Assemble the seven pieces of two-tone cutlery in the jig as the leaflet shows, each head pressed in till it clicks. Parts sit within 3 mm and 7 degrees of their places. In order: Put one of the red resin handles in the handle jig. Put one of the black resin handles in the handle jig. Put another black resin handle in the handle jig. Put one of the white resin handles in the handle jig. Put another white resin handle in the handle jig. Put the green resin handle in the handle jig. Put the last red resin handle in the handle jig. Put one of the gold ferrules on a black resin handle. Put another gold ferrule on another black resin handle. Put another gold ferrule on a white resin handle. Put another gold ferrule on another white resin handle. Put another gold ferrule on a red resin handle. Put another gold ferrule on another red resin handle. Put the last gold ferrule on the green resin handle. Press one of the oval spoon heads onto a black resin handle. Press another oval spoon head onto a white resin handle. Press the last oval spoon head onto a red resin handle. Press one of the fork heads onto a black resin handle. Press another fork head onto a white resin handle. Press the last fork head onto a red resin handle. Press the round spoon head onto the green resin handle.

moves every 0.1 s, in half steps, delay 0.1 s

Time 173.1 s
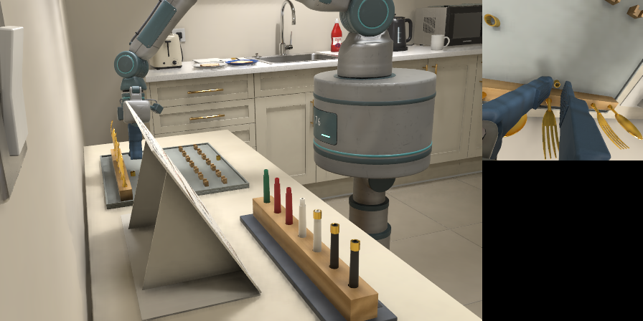C518 R422599573499597476529477407019e493472592

hold
hold
hold
R502498499
hold
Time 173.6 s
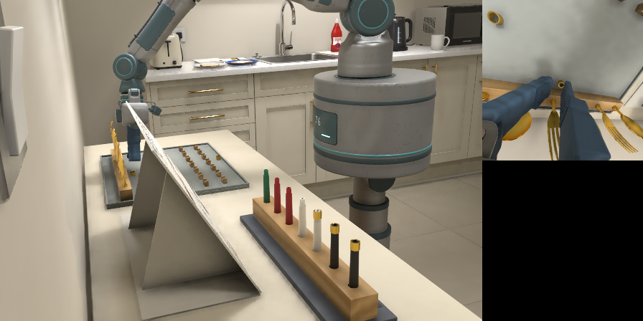C518 R421601574498597476529477407019e492474592

R503498497
hold
hold
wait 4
R505508491
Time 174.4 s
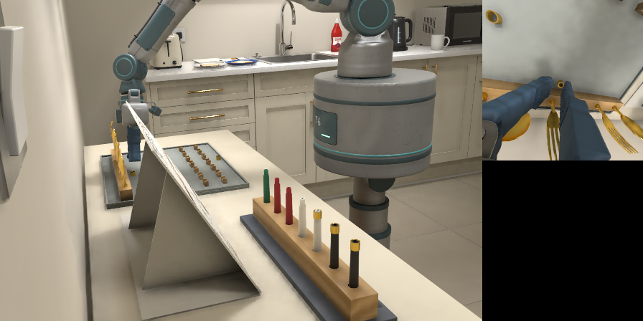C518 R421601574498597476529477407019e492474592

R505520483
R506532479
R505536483
R503528490
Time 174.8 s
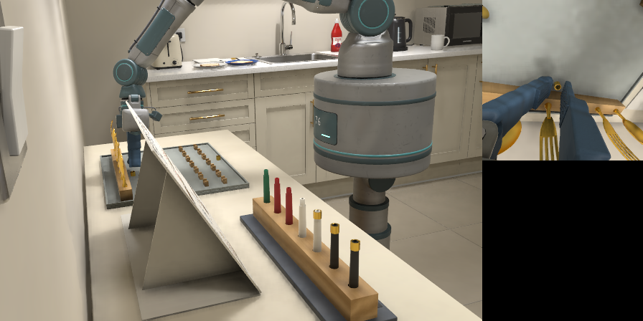C518 R421605571499597476529477407019e491477590

R503518497
hold
R504500501
hold
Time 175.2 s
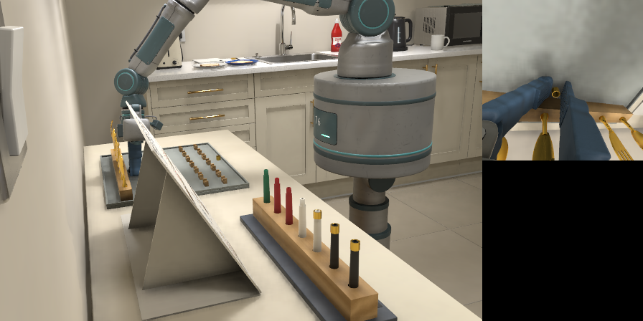C518 R421610569498597476529477407019e490480590

R502498499
R502498499502500501481
hold
hold
